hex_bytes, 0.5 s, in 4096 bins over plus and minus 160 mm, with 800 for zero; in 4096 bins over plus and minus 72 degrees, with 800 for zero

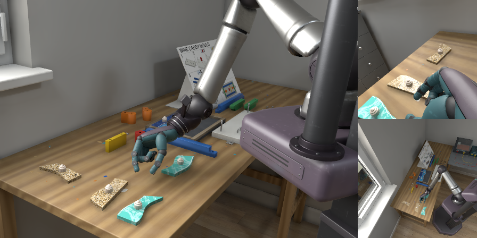R -60 462 861, -12 68 -72, -99 0 17, 15, tips 15 26 124, 16 68 126, 7 44 74, -10 41 66, -21 39 60. Camera 522, 2 35 94, 100 -6 0

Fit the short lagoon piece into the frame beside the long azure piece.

9437B09E280B8007F8D8A800800800800800800800800800800800800800800800
